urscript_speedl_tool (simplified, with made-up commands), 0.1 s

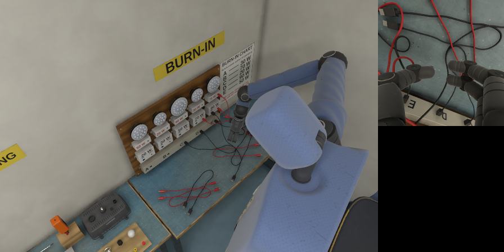R 172 1332 1127, -12 99 9, -37 4 -93, 22, tips 0 -23 159, 15 22 160, -15 21 160. Base. Camera 1424, -6 73 68, 100 8 0

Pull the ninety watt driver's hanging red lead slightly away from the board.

speedl(in_tool([-0.083, -0.250, 0.045, -0.04, 0.04, -0.27]), a=5)
rq_move(217)
set_thumb([0.000, 0.000, 0.000])
set_index([0.000, 0.000, 0.000])
set_middle([0.000, 0.000, 0.000])
set_base([0.000, 0.000, 0.00])
